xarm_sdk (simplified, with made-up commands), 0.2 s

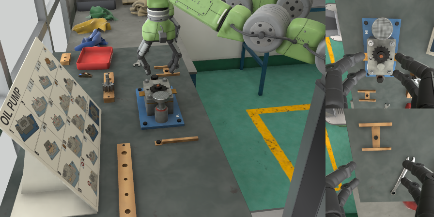R 438 -426 116, 0 0 -100, 100 1 0, 83, tips 18 -50 147, 18 49 147, -18 49 147, -18 -49 147. L 486 -88 157, 0 0 -100, 100 1 0, 53, tips 18 35 146, 18 -34 146, -18 -34 146, -18 34 146. Base. Camera 584 834 606, -10 -84 -54, -99 12 -2
right.set_servo_cartesian([438.1, -426.1, 115.6, 179.9, -0.2, 90.4])
right.set_gripper_position(562)
right.move_thumb(18.4, -49.9, 146.9)
right.move_index(18.4, 49.5, 146.8)
right.move_middle(-18.4, 49.5, 146.8)
right.move_ring(-18.4, -49.5, 146.8)
left.set_servo_cartesian([486.2, -87.9, 156.6, 179.8, -0.1, 90.4])
left.set_gripper_position(360)
left.move_thumb(18.4, 34.9, 146.5)
left.move_index(18.4, -34.4, 146.3)
left.move_middle(-18.4, -34.4, 146.3)
left.move_ring(-18.4, 34.4, 146.3)
base.move(0.0, 0.0, 0.0)

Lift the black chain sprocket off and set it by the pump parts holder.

right.set_servo_cartesian([437.8, -425.9, 115.8, 179.9, -0.2, 90.4])
right.set_gripper_position(425)
right.move_thumb(18.4, -38.1, 139.4)
right.move_index(18.4, 38.3, 139.3)
right.move_middle(-18.4, 38.3, 139.3)
right.move_ring(-18.4, -38.3, 139.3)
left.set_servo_cartesian([487.2, -89.7, 145.2, 179.8, -0.1, 90.5])
left.move_thumb(18.4, 35.0, 146.4)
left.move_index(18.4, -34.9, 146.2)
left.move_middle(-18.4, -34.9, 146.2)
left.move_ring(-18.4, 34.9, 146.2)
base.move(0.1, 0.1, 0.0)
